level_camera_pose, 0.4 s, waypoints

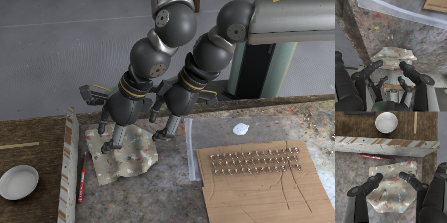R -143 615 458, -47 87 -15, -28 1 96, 37, tips 0 -29 145, 23 101 130, 0 26 146, -23 101 130. L -28 617 493, -49 87 -8, 17 0 -98, 37, tips 0 28 145, 23 -103 129, 0 -26 147, -23 -103 129. Camera 716, 0 75 66, 100 0 0
R464654364453587485472501596037t500500500i500500500m500500500r500500500 L493654373451587492517500402037t500500500i500500500m500500500r500500500

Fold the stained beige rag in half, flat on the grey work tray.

R460664364453587485471501596037i500502498r500502498 L490665372451587493515501401037m500500501
